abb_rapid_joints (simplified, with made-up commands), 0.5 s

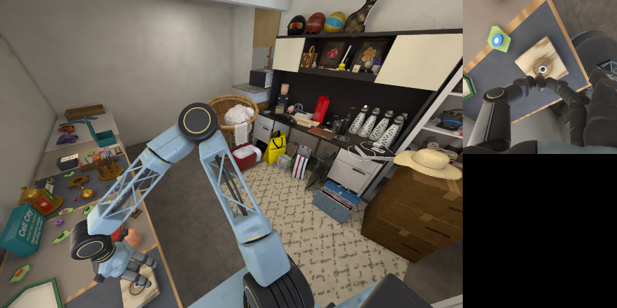R joints 3 49 68 122 -59 54 -140, 413 408 155, -1 0 -100, -51 -86 0, 18, tips 0 -21 176, 30 96 176, 0 20 178, -30 96 176. Torso joints 526. Base. Camera 15 160 894, 71 -40 -58, -50 -87 0
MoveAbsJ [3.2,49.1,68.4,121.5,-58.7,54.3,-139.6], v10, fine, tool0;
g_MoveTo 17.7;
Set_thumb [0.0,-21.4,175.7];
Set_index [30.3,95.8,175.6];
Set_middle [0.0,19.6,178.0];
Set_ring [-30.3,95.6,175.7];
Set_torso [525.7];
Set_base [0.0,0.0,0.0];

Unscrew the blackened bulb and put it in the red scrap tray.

MoveAbsJ [4.3,55.9,64.7,104.3,-52.1,55.9,-135.0], v300, fine, tool0;
g_MoveTo 3.3;
Set_thumb [0.0,-6.9,170.0];
Set_index [30.3,96.0,175.4];
Set_middle [0.0,-2.8,168.4];
Set_ring [-30.3,95.4,175.8];
Set_base [-0.1,0.0,0.0];
